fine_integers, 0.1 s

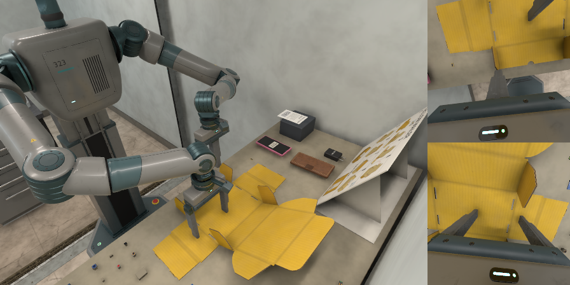R 649 37 15, 4 0 -100, -5 -100 0, 120. L 510 224 55, 10 -2 -99, -6 -100 1, 0. Base. Camera 1050 -301 715, -58 56 -60, 73 68 -8
64852,3711,1508,31395,-747,657,11977,51008,22385,5471,31209,-879,1623,0,0,0,0

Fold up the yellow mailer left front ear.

65067,3657,406,31401,-732,868,11999,53007,22346,7283,30878,-847,1556,0,0,-1,-3
